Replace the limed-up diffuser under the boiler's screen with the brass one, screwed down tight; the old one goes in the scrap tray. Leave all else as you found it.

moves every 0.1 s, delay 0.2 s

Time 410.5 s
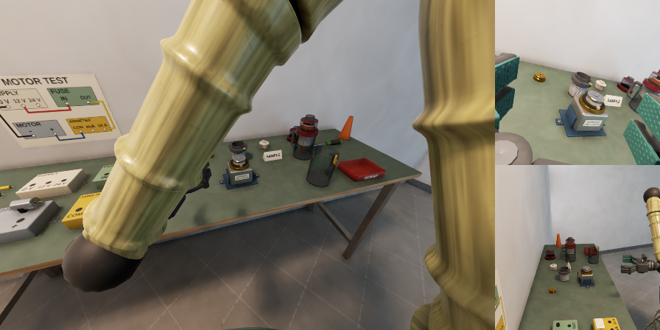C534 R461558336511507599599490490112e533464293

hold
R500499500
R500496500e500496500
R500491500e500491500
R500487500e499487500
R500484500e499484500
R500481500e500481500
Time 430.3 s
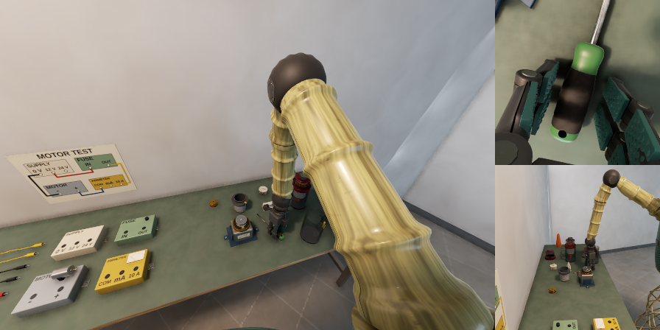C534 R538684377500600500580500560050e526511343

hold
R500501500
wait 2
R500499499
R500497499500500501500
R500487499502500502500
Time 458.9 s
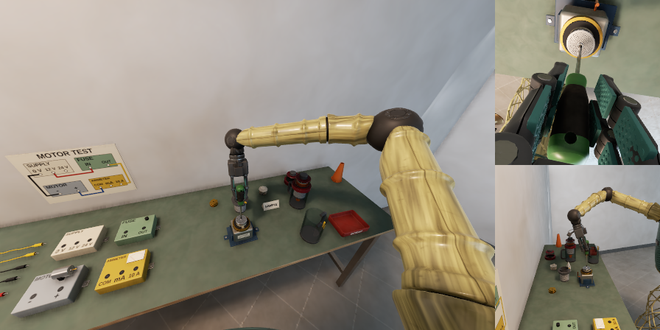C534 R492623381511595472595498532031e594540354

R496502496500458500500
R498497497499473500500
R500492499499493500500
R502490501499510500500
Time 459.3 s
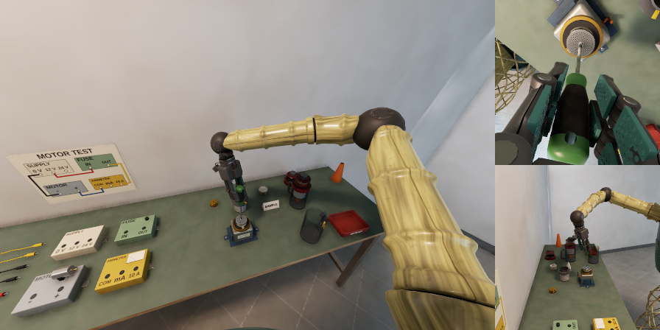C534 R490623379525595482563498578031e588540356

R503493503500524500500e509499497
R505497503500539500500e517502496
R507500503500550500500e524501493
R509500502500554501500e529496489
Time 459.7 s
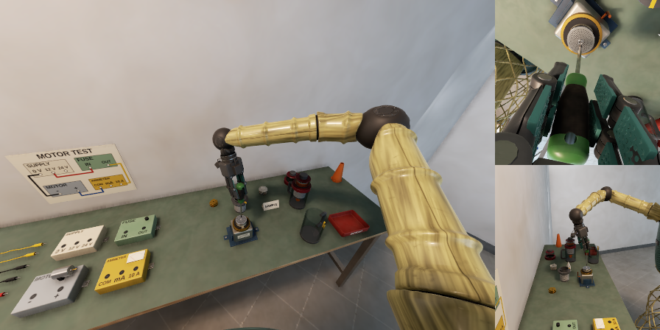C534 R492620380517595475586498552031e592539354

R510500500500555501500e534494485
R509498497500556500500e536491482
R508499495500556500500e535488480
R507499494500553500500e530484479
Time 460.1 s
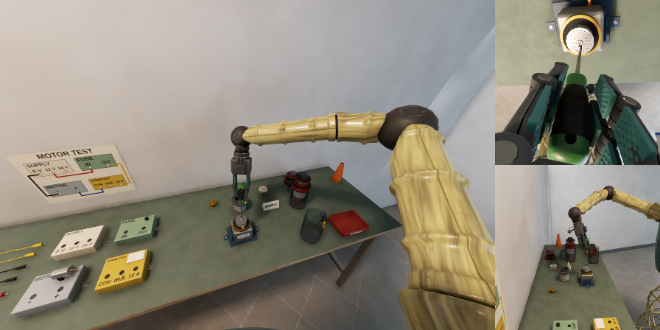C534 R495620380492595470596499471031e606537348

R506499493500551500500e526480478
R504499493500548500500e520477478
R503499493500545500500e512473479
R502500493500543500500e505469480
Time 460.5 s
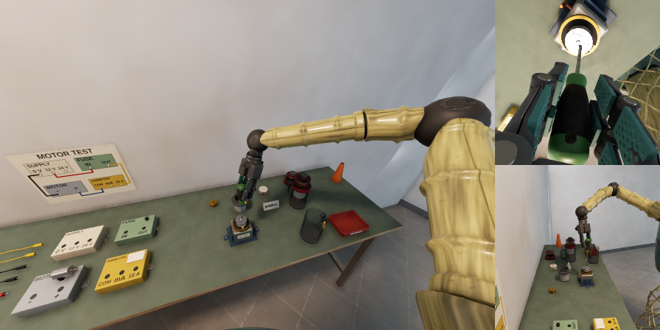C534 R498620378473595485547499412031e617528339

R500499493500541500500e497465482
R499499493500539500500
R499499493500538500500
R498499493500538500500e469452482
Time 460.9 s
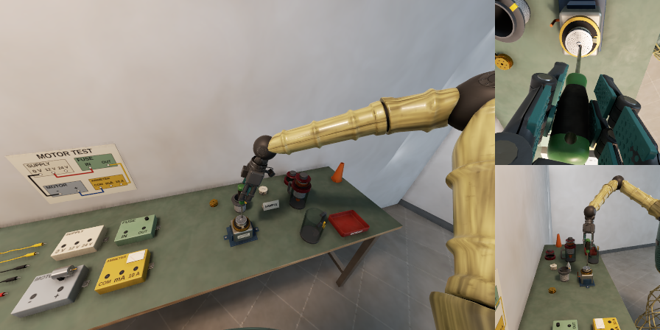C534 R498620375469595503486499401031e616513330

R496499494500537499500e457450483
R496500495500537499500e446449481
R495500495500537500500
R495499495500538500500
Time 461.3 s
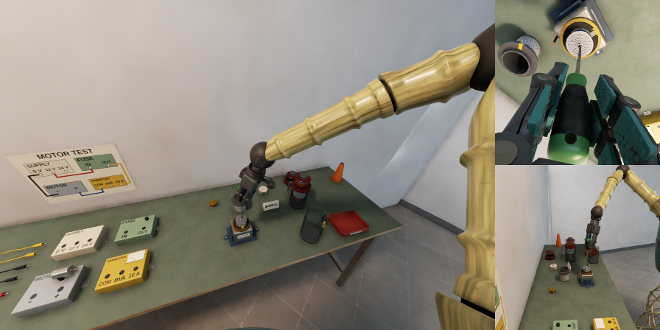C534 R498620373474595518440499420031e604497325

R495499495500538500500e426459476
R494499497500539500500e425468476
R493499498500541500500e426476476
R493500499500546500500
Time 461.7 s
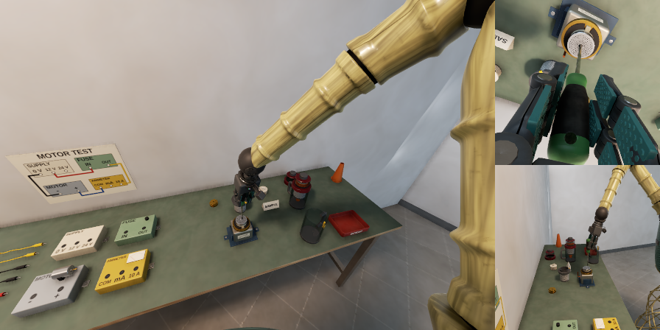C534 R496620371490595530404498473031e566473312

R492500499500551500500
R492500501500555500500e438500488
R492499503500555500500e451506495
R495500503499541500500
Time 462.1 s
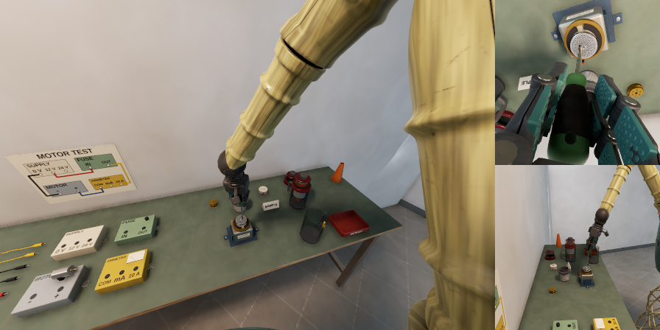C533 R493620371513595529412498547031e536469304

R498500501500518500500
hold
hold
R500499501
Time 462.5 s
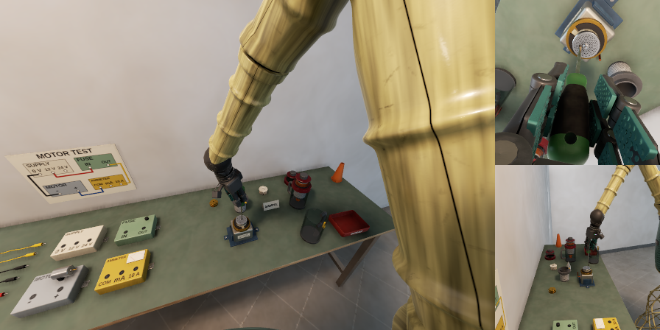C534 R491620371523595521435499576031e527471303

R498500506
R496501509499499501500
R497502507
R500504503
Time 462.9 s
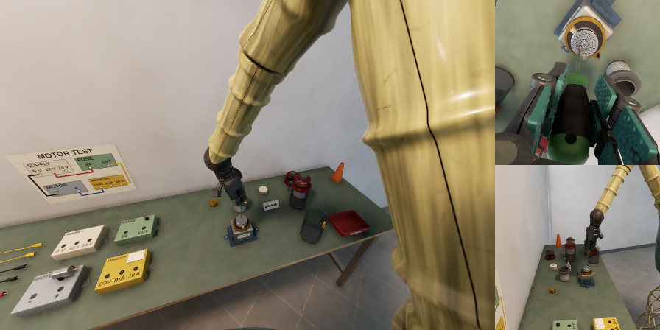C534 R490620373522595521434498575031e528472305

R501506499501495500500
R501506498501488500500
R503504497500475500500e518497503
R505501496500462500500e535496506
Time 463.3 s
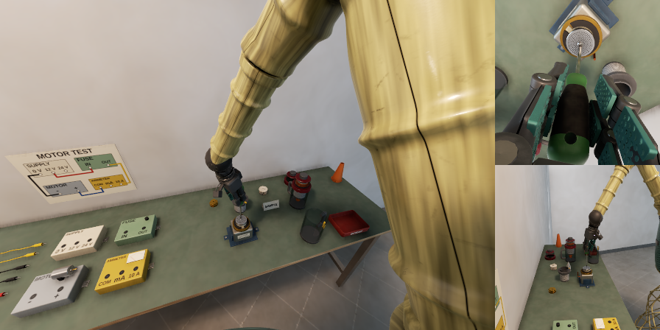C534 R491623374520595524428498569031e528472305

R507501497500456500500e546497508
R507501498499455500500
R506501499499456500500
R506501500499456499500e575517526
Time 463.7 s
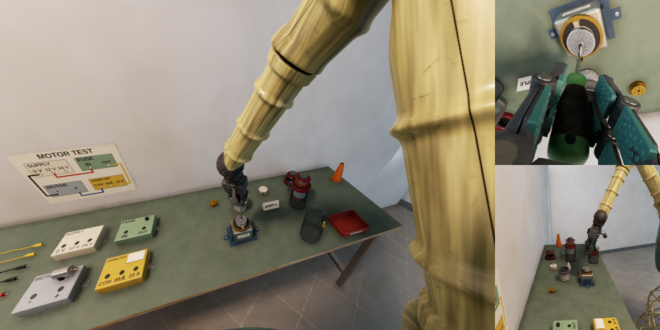C534 R493623373502595532401497513031e545471308

R505501502499458499500
R506501503498460500500
R506501503499462501500e582544528
R505501503499464501500e574548525
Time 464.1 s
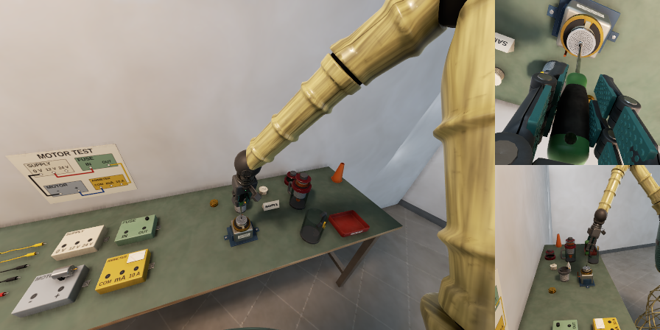C534 R495623373484595526413499451031e577480319

R503501504499464500500e563550522
R502501505500464500500e552552520
R502501505500464500500e544550517
R502501505500463500500e534549517
